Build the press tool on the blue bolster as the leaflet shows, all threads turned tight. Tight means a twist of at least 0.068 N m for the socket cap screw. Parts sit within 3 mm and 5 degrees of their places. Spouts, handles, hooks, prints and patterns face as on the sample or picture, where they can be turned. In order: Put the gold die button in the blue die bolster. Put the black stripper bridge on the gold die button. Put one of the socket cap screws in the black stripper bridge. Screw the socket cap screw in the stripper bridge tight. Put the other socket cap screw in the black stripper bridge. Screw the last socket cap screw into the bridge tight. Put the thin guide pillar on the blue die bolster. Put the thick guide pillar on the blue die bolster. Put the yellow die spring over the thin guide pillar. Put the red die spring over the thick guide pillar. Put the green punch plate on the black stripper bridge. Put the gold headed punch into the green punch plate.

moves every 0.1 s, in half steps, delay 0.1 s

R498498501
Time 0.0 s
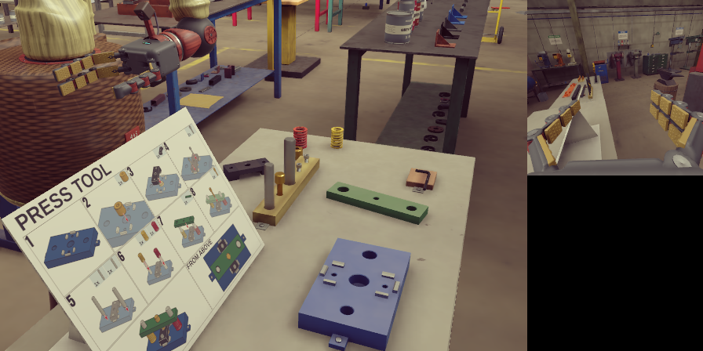C526 R427559459444512418418505557132e439451530

R499496504
R504496509
R511492521
R521488534502500499500
R529482550509500496500
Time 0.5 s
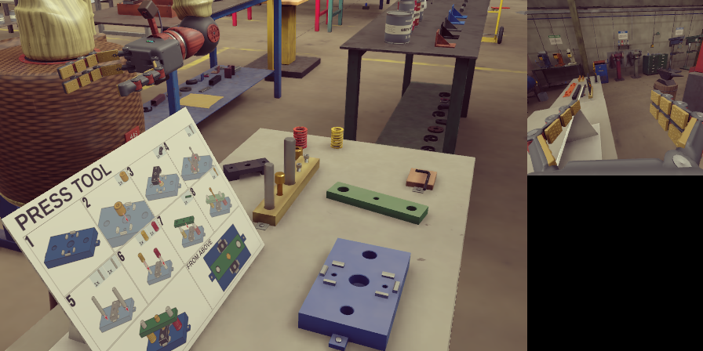C526 R429559462444513418418505556132e440450532

R538480565515500495500
R545482579520500494500
R551490586525498491500
R554500591527498490500
R554508591529498490500
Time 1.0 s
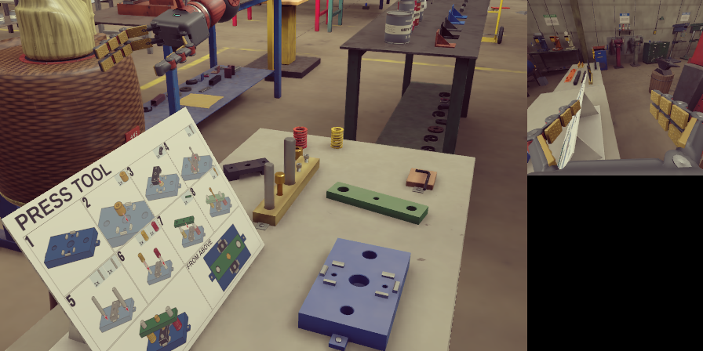C526 R441556482447529420417500555132e437441546

R555512589529498490500
R553516589529498490500
R552518591529498489500
R552518591529496489500
R554518591529496489500
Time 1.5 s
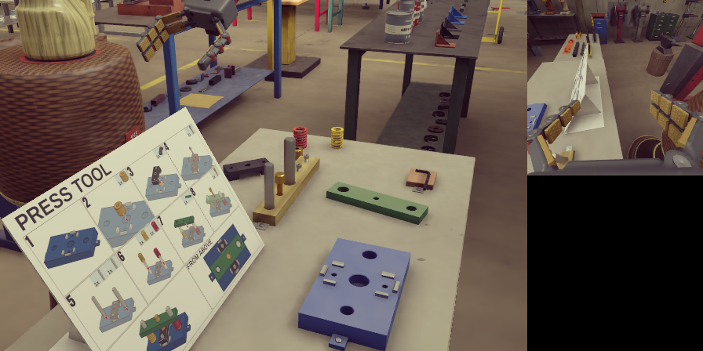C526 R455560506453552429415494552132e434435559

R554520591529496489500
R552522591529496489500
R555522589529496489500
R555522589529494489500
R552522591529494489500
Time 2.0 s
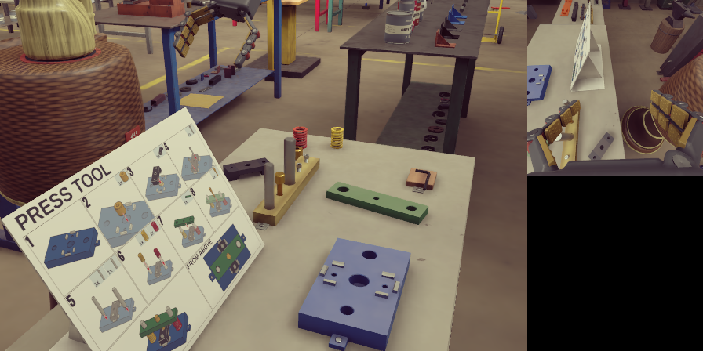C526 R472566533462574444411489545132e433433568

R552522591530494487500
R554522591528494486500
R555522589528494486500
R554522591528492486500
R554522591528492486500
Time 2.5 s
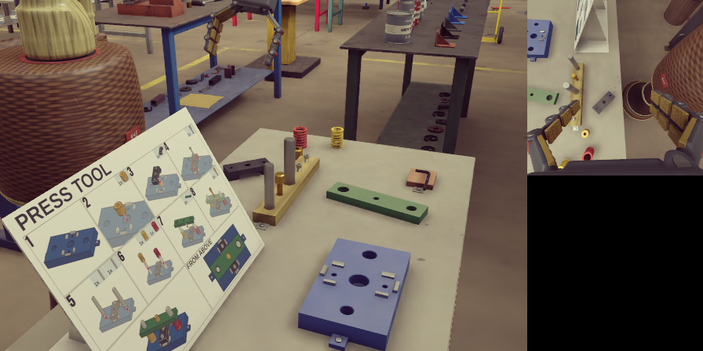C526 R485572555473587460408489538132e434433572

R552522591528492486500
R550520584528494486500
R546516575524494487500
R536512558519494488500
R522508538514496493500
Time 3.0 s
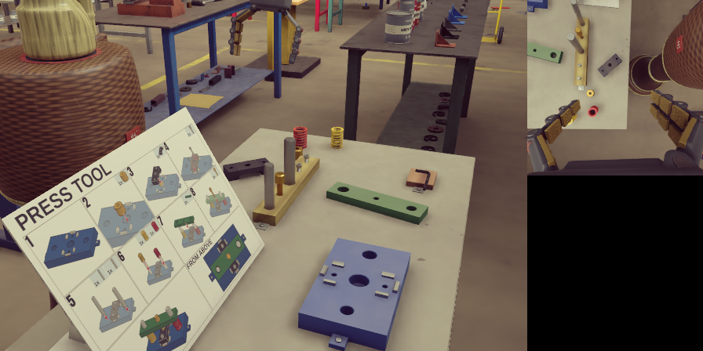C526 R498578577485596477405492530132e437435577

R510502519507498496500
hold
R498498500502500499500
hold
hold
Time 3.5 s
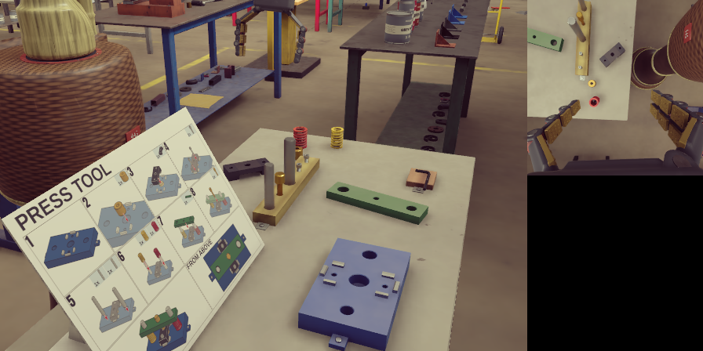C526 R500579581488598482404493528132e438436578

R499496498
hold
hold
R495494497
R495492497
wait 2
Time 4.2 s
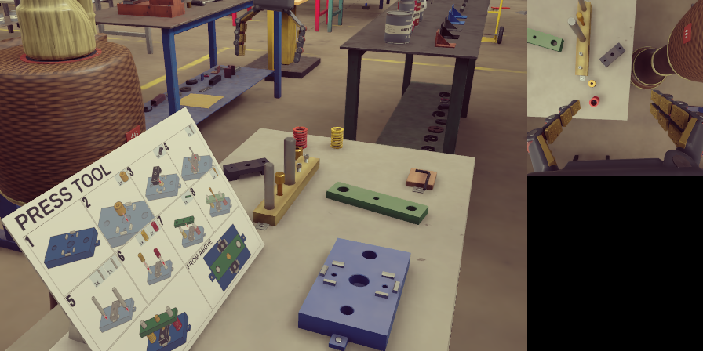C526 R500578581488598482404493528132e437435578

hold
B500498500
B501490500
B503477500
B504464500
B505454500
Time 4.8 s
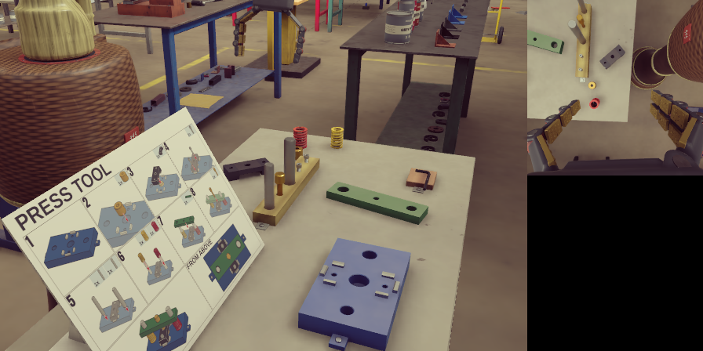C526 R499578578488598482404493528132e436435573

B506446499
B507439499
B507435499
B507435500
B507437500
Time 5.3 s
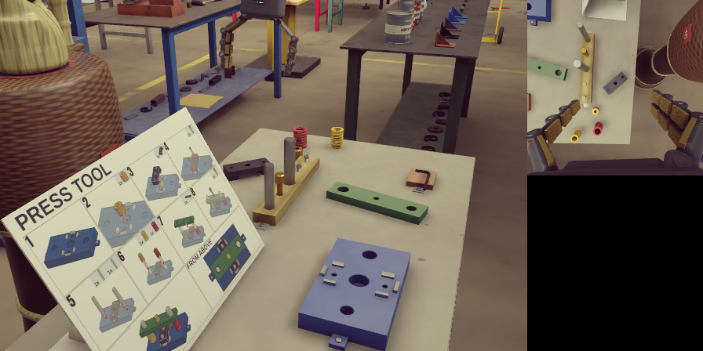C526 R493578548488598482404493528132e430435544

B507441499
B506448499
B505458500
B503470500
B502482500
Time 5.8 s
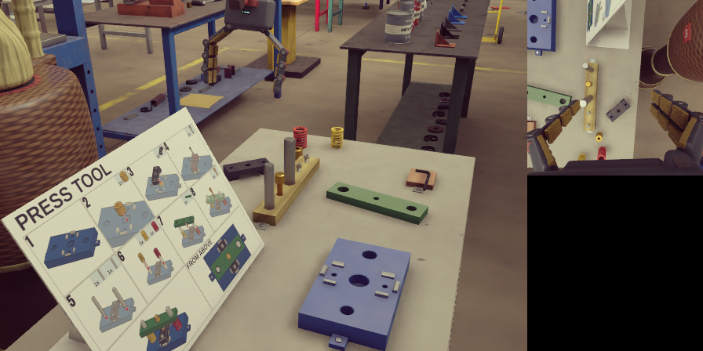C526 R486578519488598482404493528132e424435516

hold
hold
hold
hold
hold
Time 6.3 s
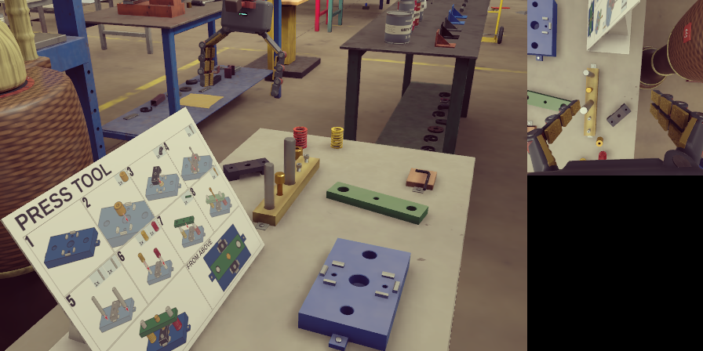C526 R486578515488598482404493528132e423435512

hold
hold
hold
hold
hold
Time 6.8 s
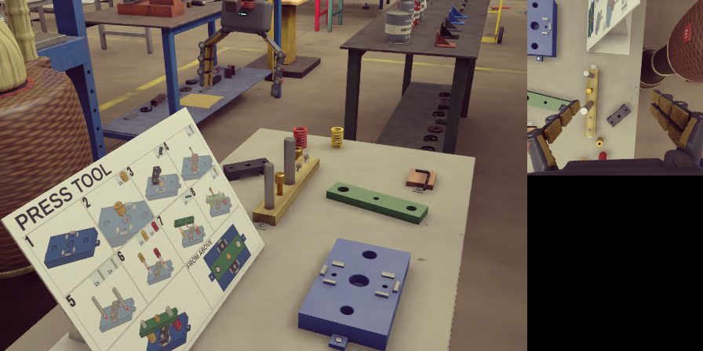C526 R485578515488598482404493528132e422435511

R502502507
R508512516502500499500
R519526533505498497500
R528538548505498497460
R537548562505498495460
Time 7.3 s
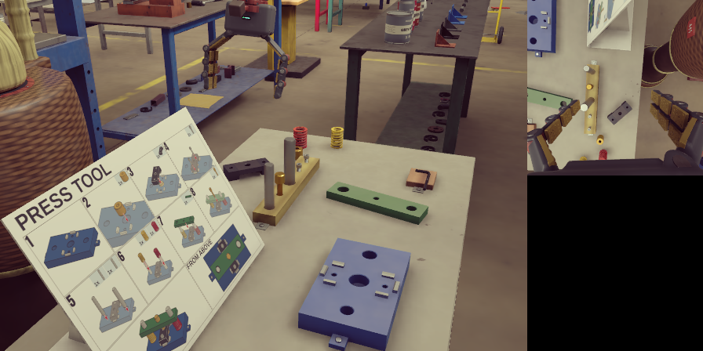C526 R488581519489598484404494528132e425438513

R543556570508498494460
R544558574510498494500
R542558574510498494500
R544558572510496494460
R544558572510496494462
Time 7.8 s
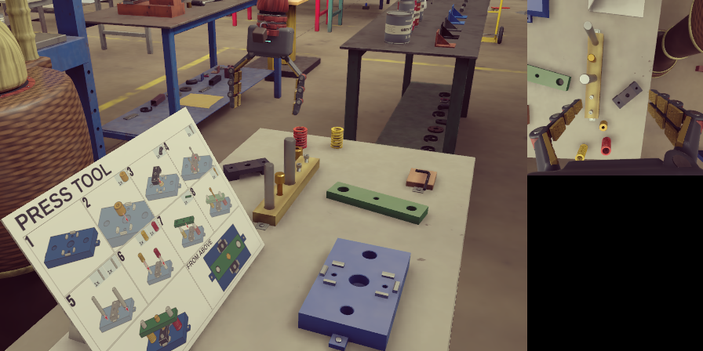C526 R500597537492599489404495526122e437451523

R544558572510498492500
R544560572510498492500
R541562571508498494500
R540564567508498494500
R534564557508498494500
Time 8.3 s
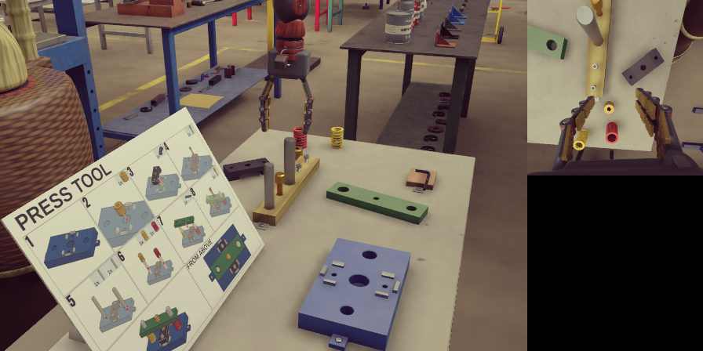C526 R512613557496600495403497523084e448467533

R527558543508498494500
R516544527
R507530512505498495500
R501514504
hold
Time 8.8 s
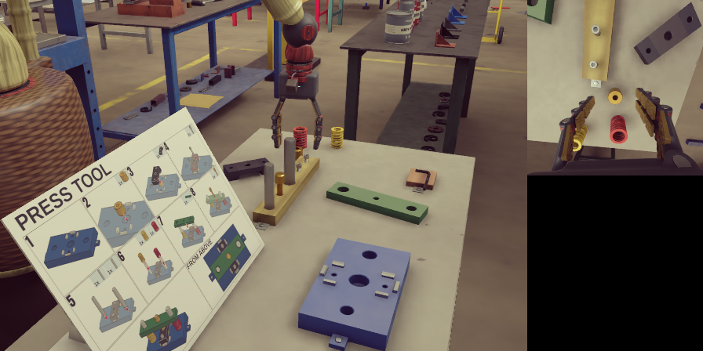C526 R519628567499600499402500522084e453481538

R498496500
hold
hold
hold
R497496497500500500460
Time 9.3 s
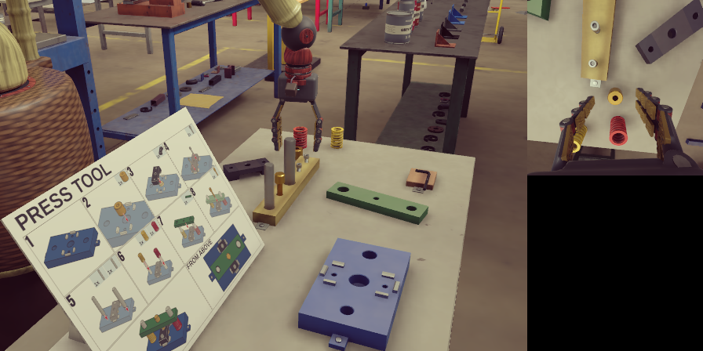C526 R519629567500600500402500521084e453482538

R497496495500502500460
R497496495500502500460
hold
R497496497500500500460
R497496497500500500460
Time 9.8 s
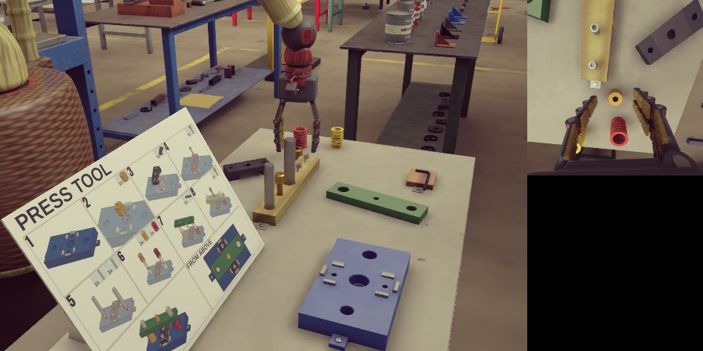C526 R519629567500600500403500522069e454482538

R496494499500500500460
R496494499500500500465
hold
hold
hold
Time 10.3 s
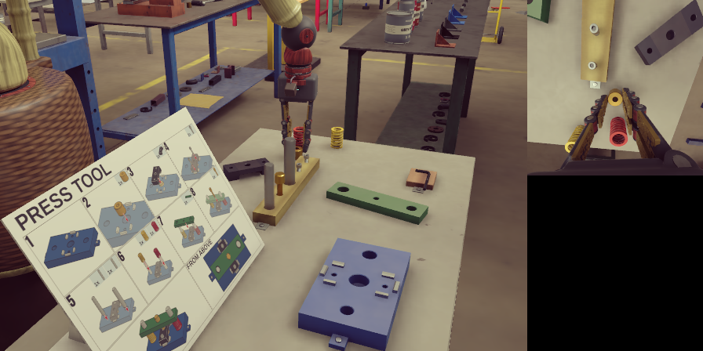C526 R518629567500600500403500522031e453481538

hold
R499488498
R499476498
R499450496
R498428489498502500500
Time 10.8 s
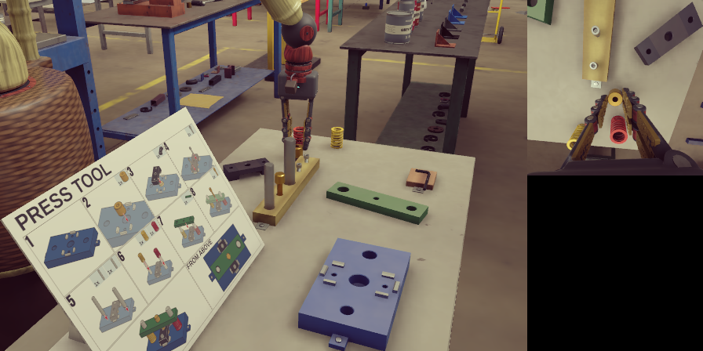C526 R518626566500600500403500522030e453480538

R502408476499502498500
R502402459499504498500
R506408440
R508422424498504500500
R509442410498504500500
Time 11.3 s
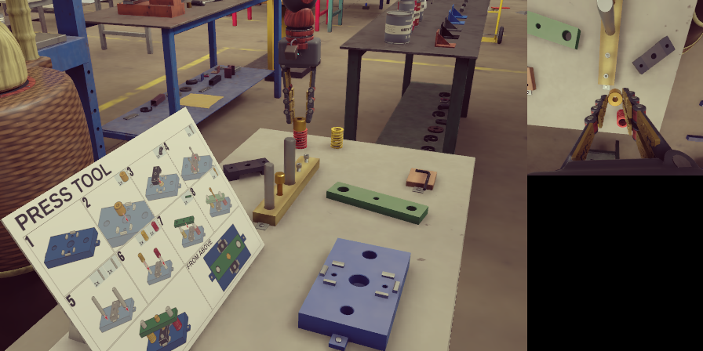C526 R520604556502600499403502525030e447464531

R510458399499504498500
R511474394
R510482389499504498500
R510492387
R510498387499504498500
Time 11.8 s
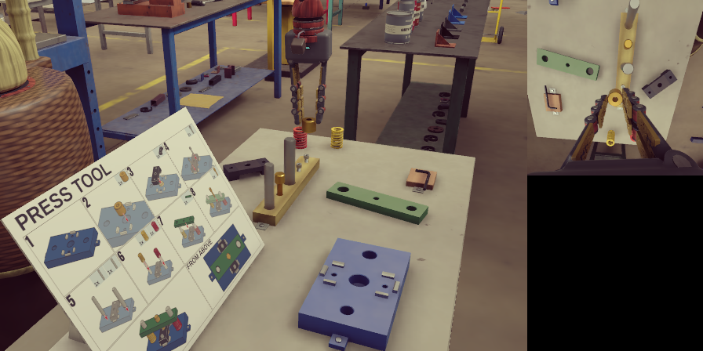C526 R523596529504600499404504528030e445456516

R510502387499504498500
R510504387499504498500
R508508387497504497500
R508510389
R510510389499504498500
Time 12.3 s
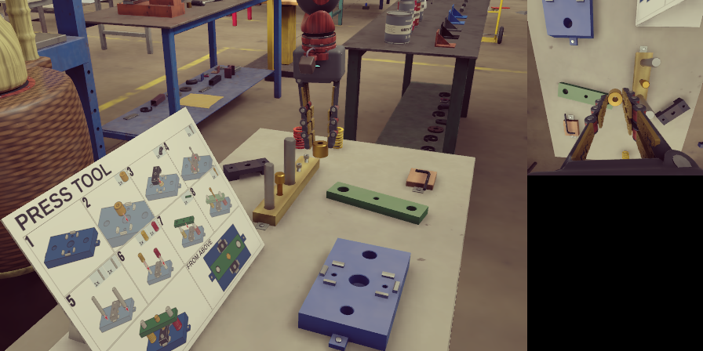C526 R527599496505600498405506531030e447457498

R510512389499504498500
R510516389499504498500
R510516389499504496500
R510516389
R510516389497504497500
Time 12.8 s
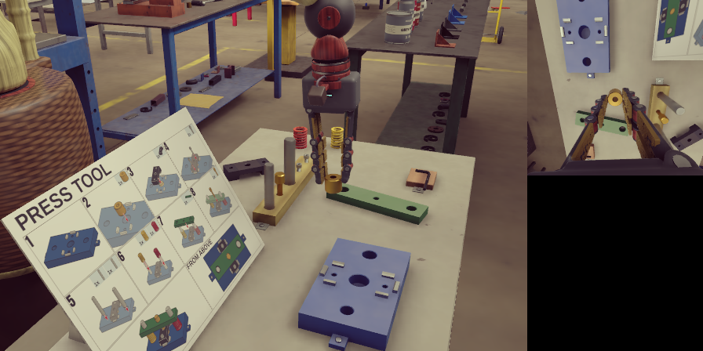C526 R530603470507600498406507534030e449461485

R510520389497504497500
R511522392
R511524394499504496500
R510526399
R505528417499502498500
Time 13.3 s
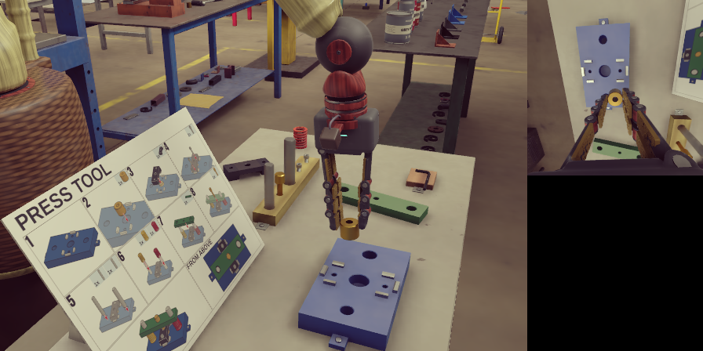C526 R534610441509600497408509537030e452471470

R504526439499502498500
R500522465
R499516485
R499512498
R500506500
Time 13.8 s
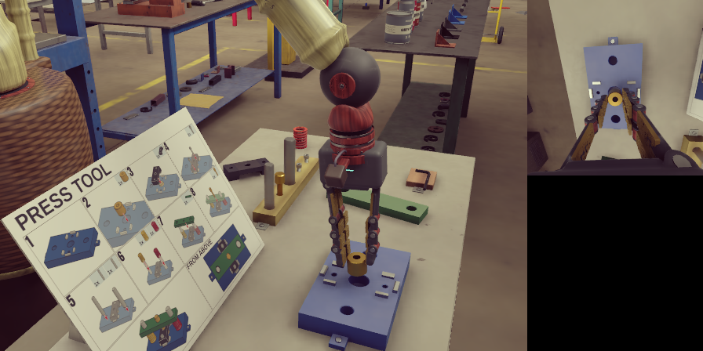C526 R535617429510599496408510538030e454479461

R498502501
R498500501
hold
R498496500
hold
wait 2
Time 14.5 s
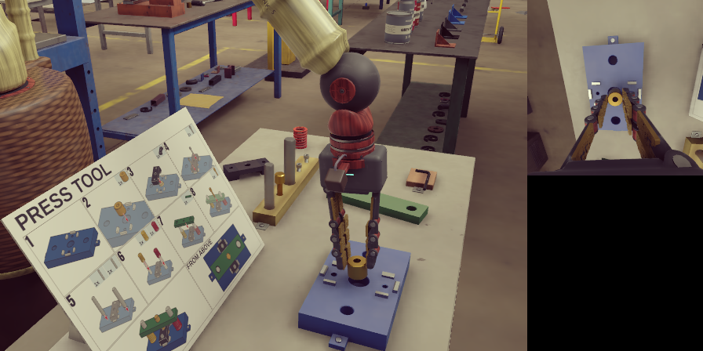C526 R535619429510599496408510538030e454480461

hold
R496496501
hold
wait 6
R500498500
R500500500
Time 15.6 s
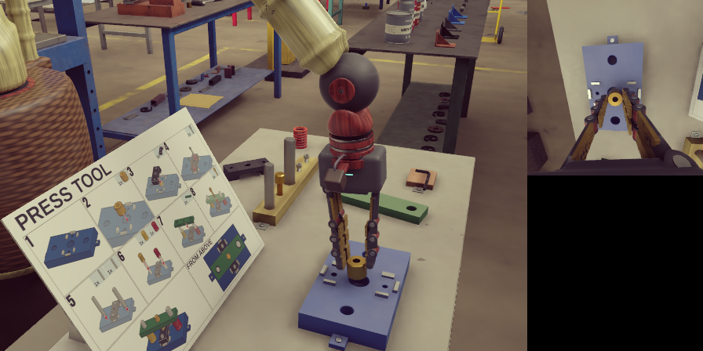C526 R535619429510599496408510538030e454480461

R502504499498500500500
R502504499
R500504498
R499502498
R496502499
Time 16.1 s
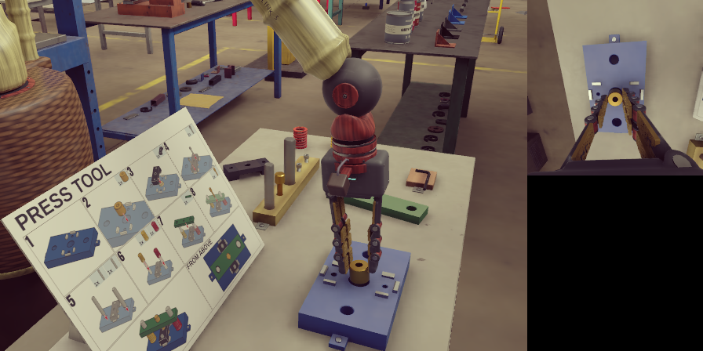C526 R536621429510599495408511538030e455482461

R496500501
R496500501501500502500
R498502500504500507500
R500502498505500512500
R500504498505500514500
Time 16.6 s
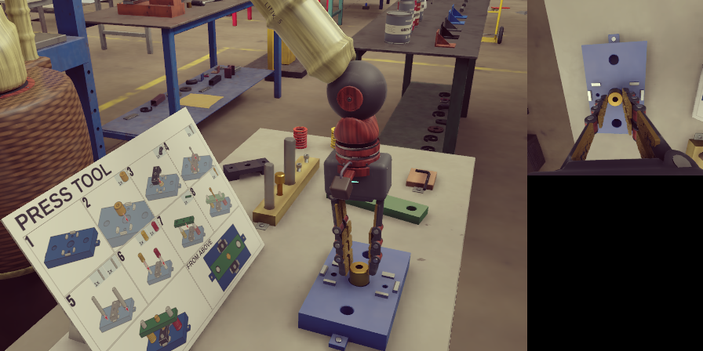C526 R536622429507600497408507538030e456484461

R500508500504500509500
R498510500503500505500
R498510500
R498514501
R498516501
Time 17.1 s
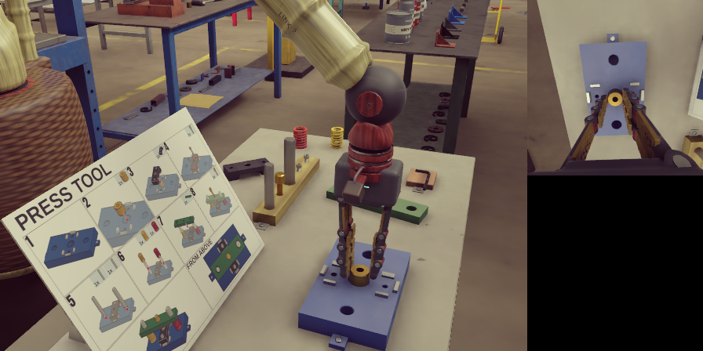C526 R537623428500600500408500538030e459490460

R498518501
R496518501
R496518501
R495518503
R495516503
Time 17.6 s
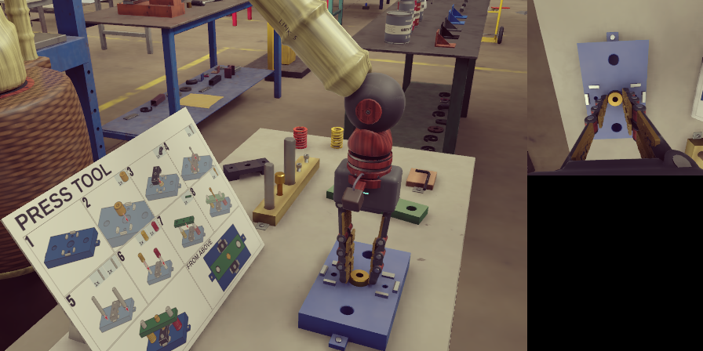C526 R537626428500600500408500538030e459492459

R493516502
R493518502
hold
R498496500
hold
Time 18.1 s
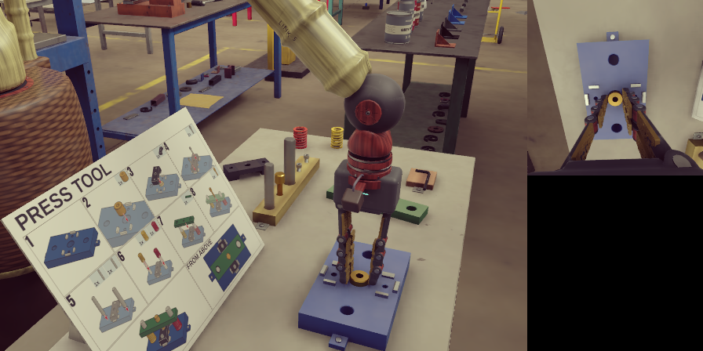C526 R537626428500600500408500538030e460492459

hold
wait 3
R498498501500500500516
hold
R498496501
hold
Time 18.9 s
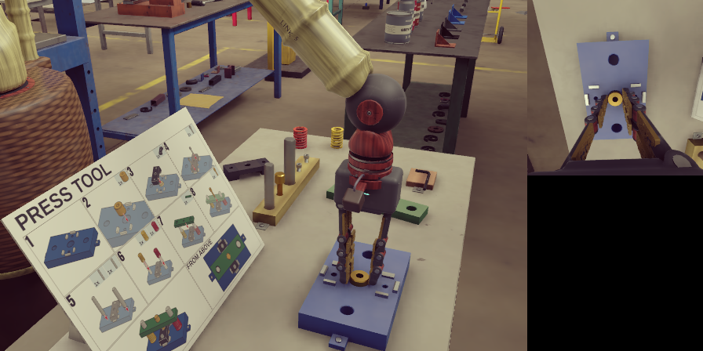C526 R537626429500600500408500538031e459492460

hold
hold
hold
hold
hold
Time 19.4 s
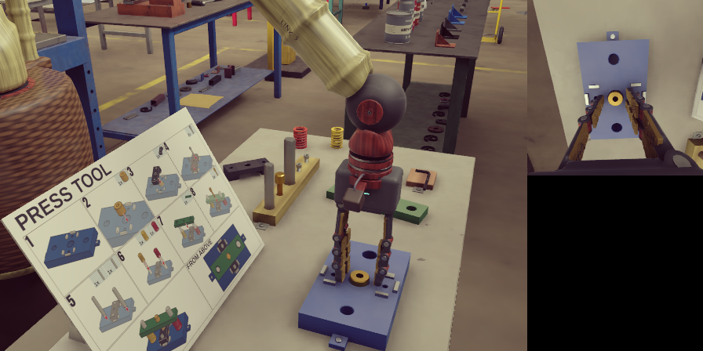C526 R537626429500600500408500538046e459492460

hold
R496490501
R495478505500502500500
R490460516500506498500
R484444531500508498540
R477436552500512500540
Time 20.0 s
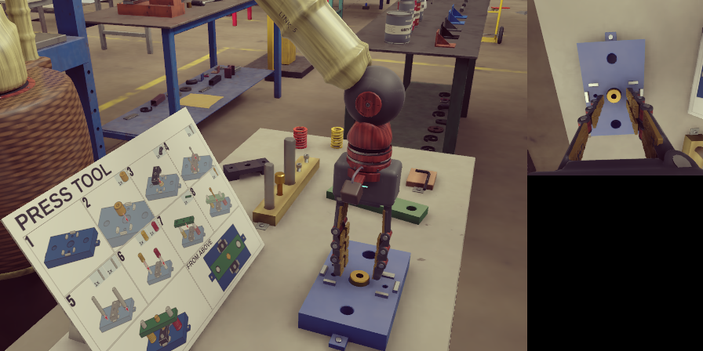C526 R536621431500600500409500541046e457484462

R470434573500516502540
R462444590500516502540
R458454597500516500540
R454462600502518500540
R455466600502518500537
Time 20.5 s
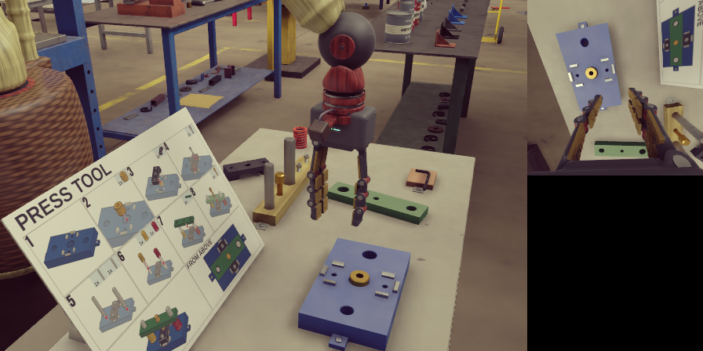C526 R528608450501600499414501552059e451468472

R455470600501516502500
R455472602501516502500
R455474602501518502500
R455476602502518500500
R453480604502516500500
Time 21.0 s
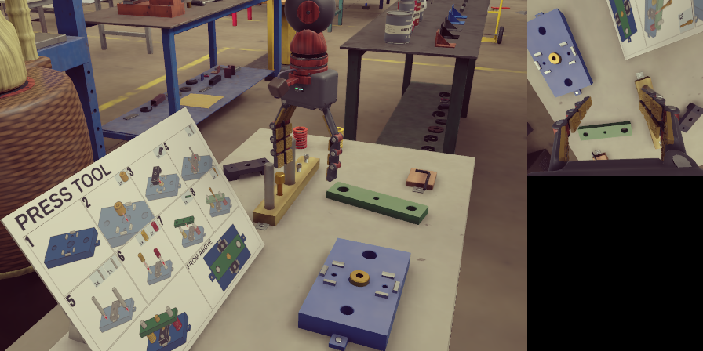C526 R517600477500600499424501565096e444455487

R453482604502516500500
R453484604501516502500
R455488604501518502500
R455494604502518500500
R455500604502516500500
